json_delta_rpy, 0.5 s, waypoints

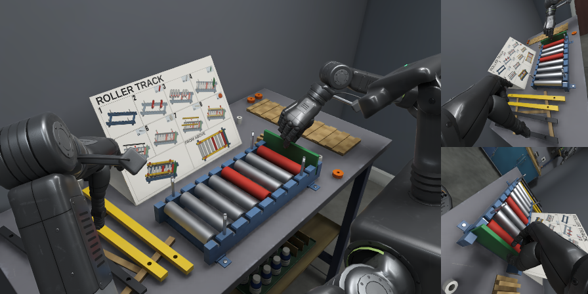R 477 -194 96, 28 1 -96, 4 100 2, 9, tips 15 30 124, 16 64 126, 6 43 74, -10 40 66, -21 39 59. L 447 392 284, 11 -13 -99, -63 76 -17, 72, tips 15 12 123, 15 -105 124, 6 -44 76, -10 -40 68, -22 -38 63. Base. Camera 1 607 693, 57 -60 -56, -72 -70 2

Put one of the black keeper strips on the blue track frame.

{"right": {"position": {"x": -1.0, "y": -2.3, "z": 20.9}, "rotation": {"roll": 0.1, "pitch": 0.3, "yaw": -1.5}, "thumb": {"thumb_x": 0.0, "thumb_y": 0.1, "thumb_z": 0.0}, "index": {"index_x": -0.1, "index_y": -0.1, "index_z": -0.1}, "middle": {"middle_x": 0.0, "middle_y": 0.1, "middle_z": -0.3}, "ring": {"ring_x": 0.0, "ring_y": -0.4, "ring_z": -0.1}, "little": {"little_x": 0.2, "little_y": 0.0, "little_z": 0.1}}, "left": {"position": {"x": 19.3, "y": 0.0, "z": -23.4}, "rotation": {"roll": 1.5, "pitch": -0.6, "yaw": -2.9}, "grip": 0.53, "thumb": {"thumb_x": 0.1, "thumb_y": -15.7, "thumb_z": 1.2}, "index": {"index_x": 0.0, "index_y": 16.2, "index_z": 1.3}, "middle": {"middle_x": 0.4, "middle_y": 0.0, "middle_z": -0.9}, "ring": {"ring_x": -0.1, "ring_y": 0.1, "ring_z": -0.8}, "little": {"little_x": 0.5, "little_y": -0.9, "little_z": -2.5}}}
